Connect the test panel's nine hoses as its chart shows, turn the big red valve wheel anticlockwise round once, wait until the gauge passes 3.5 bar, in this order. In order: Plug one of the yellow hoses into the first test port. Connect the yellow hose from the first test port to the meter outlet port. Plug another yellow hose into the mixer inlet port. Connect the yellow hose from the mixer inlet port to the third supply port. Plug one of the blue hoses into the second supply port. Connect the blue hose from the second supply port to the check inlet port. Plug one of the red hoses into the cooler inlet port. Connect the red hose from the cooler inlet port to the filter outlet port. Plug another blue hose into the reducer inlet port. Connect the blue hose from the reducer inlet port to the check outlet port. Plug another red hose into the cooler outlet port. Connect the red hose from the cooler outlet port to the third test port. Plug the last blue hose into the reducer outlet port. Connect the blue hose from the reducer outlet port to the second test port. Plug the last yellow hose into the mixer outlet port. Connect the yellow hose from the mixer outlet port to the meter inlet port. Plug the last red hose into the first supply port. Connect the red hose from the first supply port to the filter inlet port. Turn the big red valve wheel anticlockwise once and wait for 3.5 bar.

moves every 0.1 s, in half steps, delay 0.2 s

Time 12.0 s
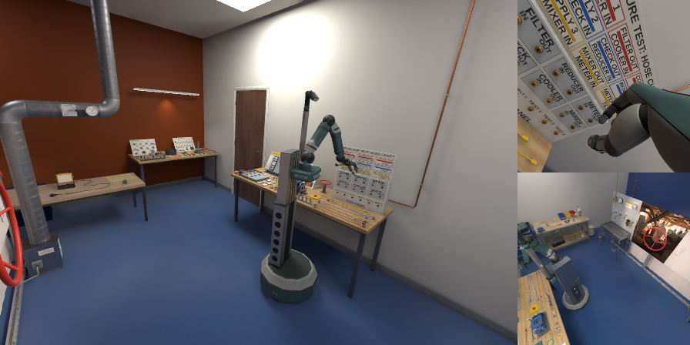C517 R732638725550586487575464556013t515527624i516566625m506544574e645524701

hold
R500502500
R506514503499500501500
R514528505497498503500
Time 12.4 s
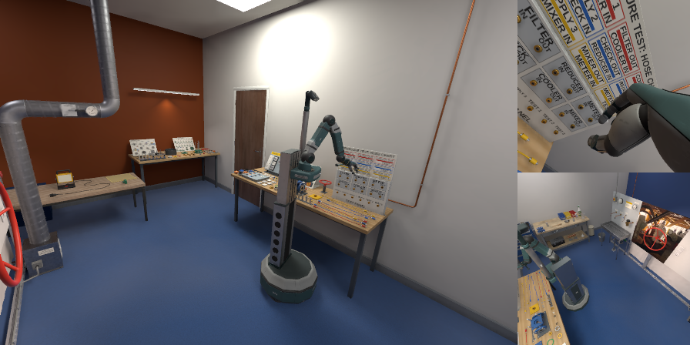C517 R732638724550586487575464556013t515527624i516566625m506544574e645524701

R521548510496496504500
R528564511494496506500
R537582514490494507500
R544596518489494509500
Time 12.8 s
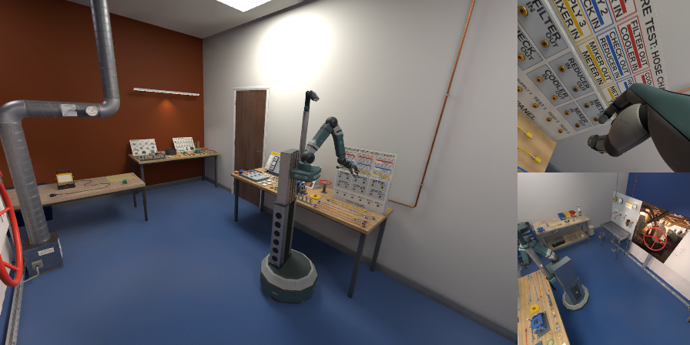C517 R735646726548587485575468558013t515527624i516566625m506544574e652528703

R547604518490494510500
R548608519489492509500
R547608520489492509500
R547608520490492510500
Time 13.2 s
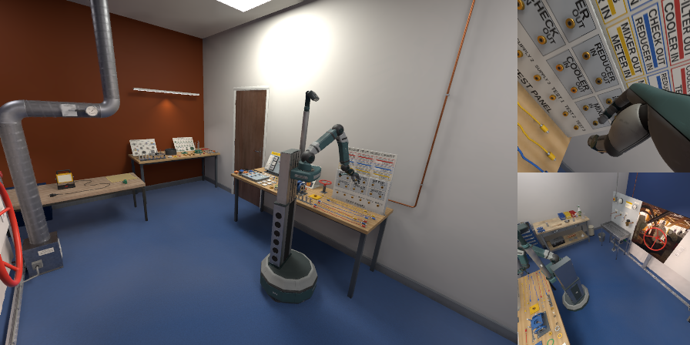C517 R745668729543588480574478563013t515527624i516566625m506544574e669542708

R547608520490492510500
R548606522489492509500
R548606522489492509500
R547606520490492510500
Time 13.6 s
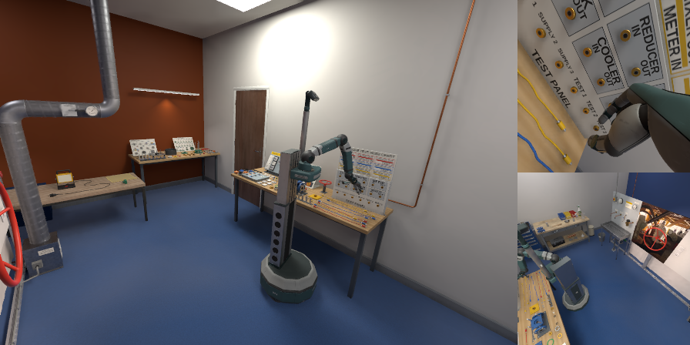C517 R756692733537589475572490569013t515527624i516566625m506544574e682563713

R541602518492492509500
R534596516492494506500
R521584512497496503500
R510568507499498501500
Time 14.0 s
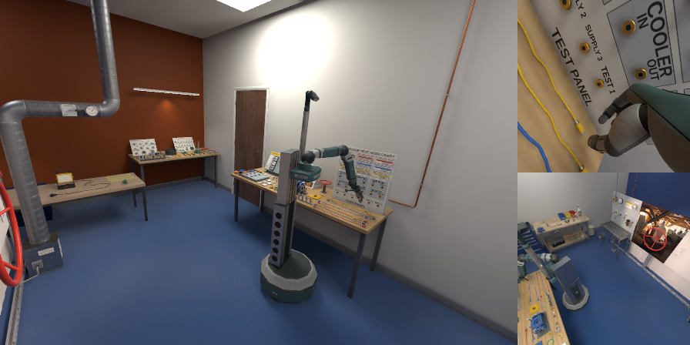C517 R765715736532590470568500573013t515527624i516566625m506544574e689586715

R501546504
R500530503
R499514501
hold
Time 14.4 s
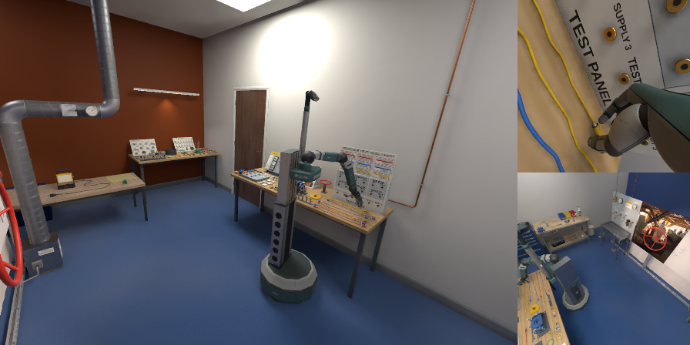C517 R767728737531590469567502574013t515527624i516566625m506544574e691603716

hold
hold
R506500500497494494500
R514500500493490490500
R518502498488486486500
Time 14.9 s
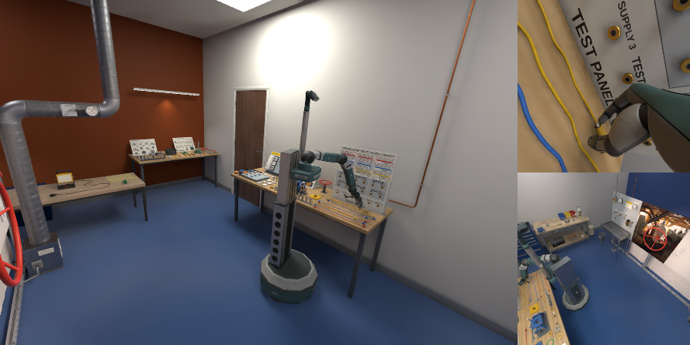C517 R767730737531590469567502574013t515527624i516566625m506544574e690605716

R523504497488484483500
R531510497490488487500
R540514496493494490500
R531522497
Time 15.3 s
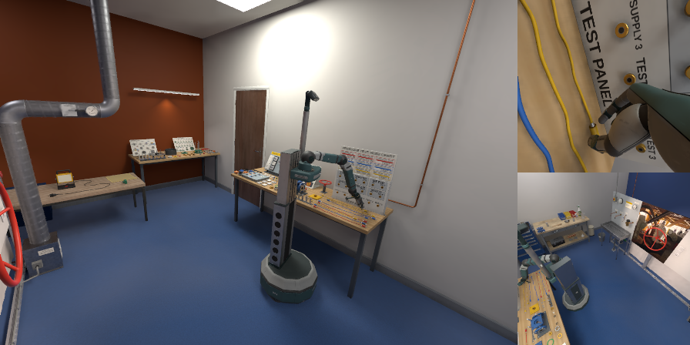C517 R773730737544583466559502581013t515527624i516566625m506544574e690610716

R518526498
R507522501
R501516501
R499510501
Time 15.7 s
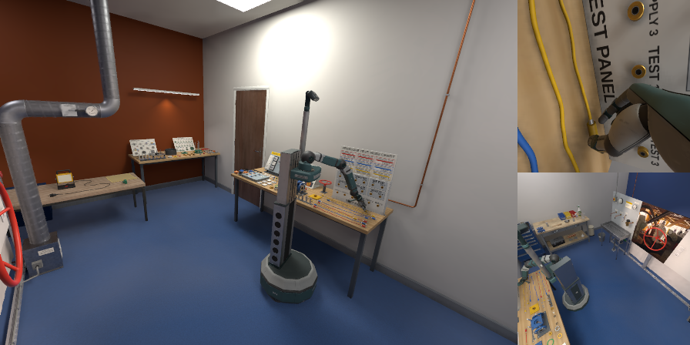C517 R778734736547581465558502582013t515527624i516566625m506544574e689618715

hold
hold
hold
Rt500505500i500496500
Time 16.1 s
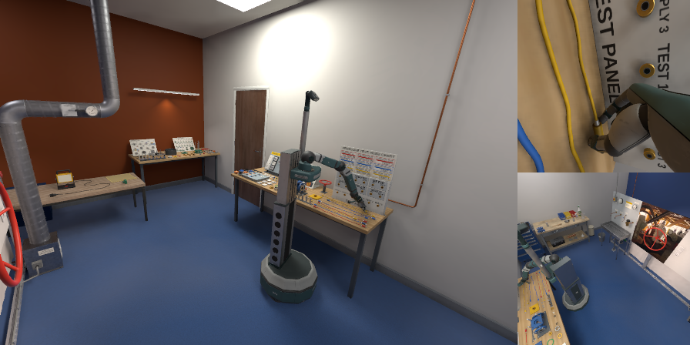C517 R779737737547581465558502582013t515527624i516566625m506544574e688621714

hold
Rt500505500i500496500
Rt500504500i500496500
Rt500504500i500496500
Rt500504500i500496500
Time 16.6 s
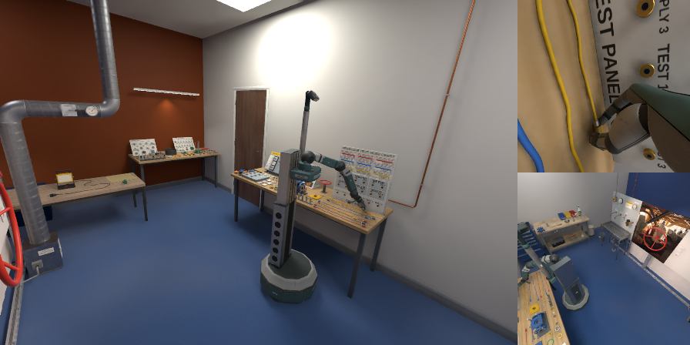C517 R779737737547581465558502582007t515531624i516563625m506544574e688621714

Rt501506498i501494498m500500499
Rt501513495i502487495m500500497
Rt502519493i503482493
Rm500500497
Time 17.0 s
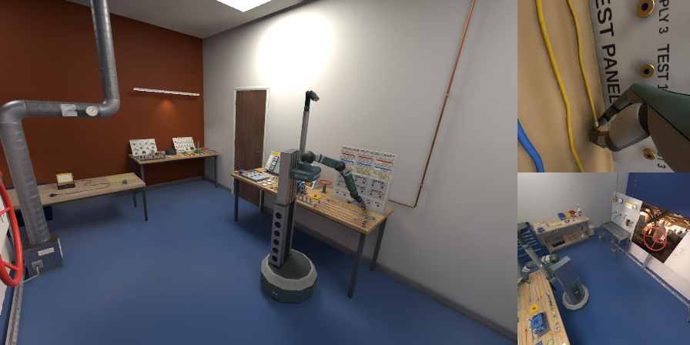C517 R779737737547581465558502582004t515533625i515561626m506544574e688621714

Rt502519493m500500497
Rm500500497
Rm500500497
R500498500
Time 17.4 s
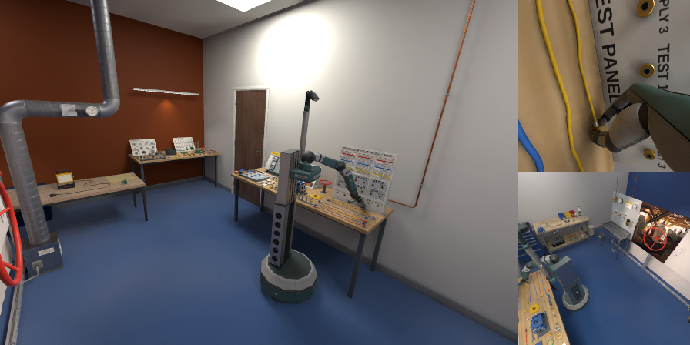C517 R779737737547581465558502582003t515534624i516559625m506544570e688621714

Ri503483493m500500497
R500498500
R499496499
R499492499m500500497
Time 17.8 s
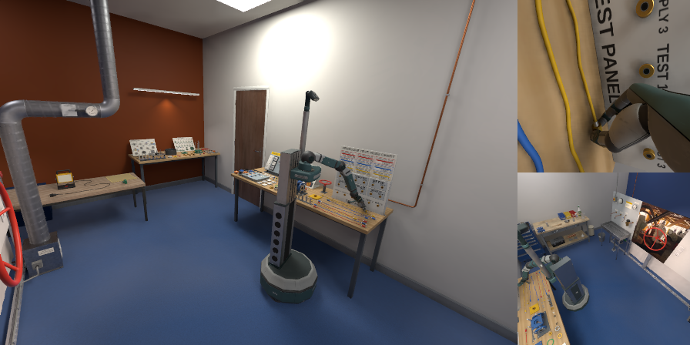C517 R779736737547581465558502582002t515534624i516559625m506544567e688621714

R496484496
R493476493t501513496i502489496
R491468492t501508498i501493498m500501498
R490462490i501493498m500501499
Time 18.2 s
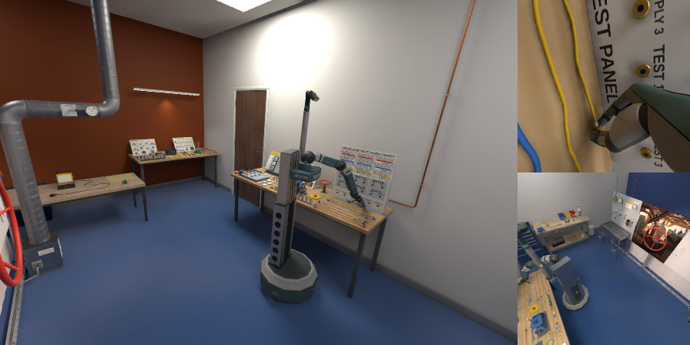C517 R778735736547581465558502582002t515534624i516559625m507544564e689618715

R491470492t501508498
R497486494500500500500t501509497i501492497
hold
hold
